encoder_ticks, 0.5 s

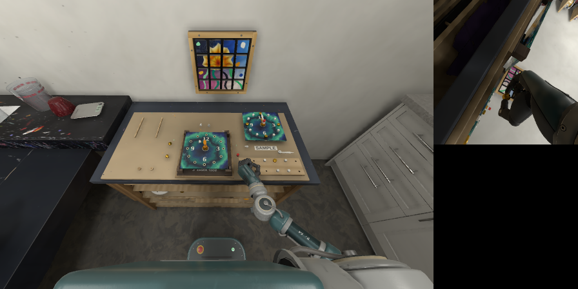R joints -13 42 -37 118 -65 -36 11, 458 -166 862, 86 -47 -19, 47 88 0, 6, tips 17 32 106, 19 60 107, 6 45 66, -10 42 58, -22 41 52. Torso joints 742. Base. Head 0 54. Camera 124 -4 1454, 59 0 -81, 0 -100 0
1903,2529,1628,3389,1306,1636,2172,6,17,32,106,19,60,107,6,45,66,-10,42,58,-22,41,52,742,0,0,2048,2047,2661

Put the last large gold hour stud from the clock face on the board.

1898,2516,1629,3362,1261,1649,2206,2,18,34,105,19,56,106,6,45,66,-10,42,58,-22,41,52,742,0,0,2048,2048,2662
